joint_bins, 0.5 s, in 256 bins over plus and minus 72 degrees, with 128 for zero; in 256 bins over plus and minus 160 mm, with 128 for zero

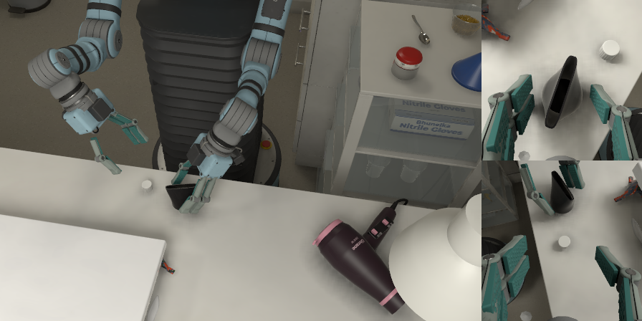R joints 46 -1 74 34 -106 -60, 526 -76 104, 15 56 -82, 97 -26 0, 82. L joints 40 -7 68 22 -85 -49, 557 54 29, 32 -47 -82, -82 -57 0, 70. Torso joints 271. Camera 1116 265 891, -61 -9 -79, -17 99 1

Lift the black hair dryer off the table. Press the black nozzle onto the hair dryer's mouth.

128 128 128 128 128 128 175 127 129 136 129 121 130 162 128
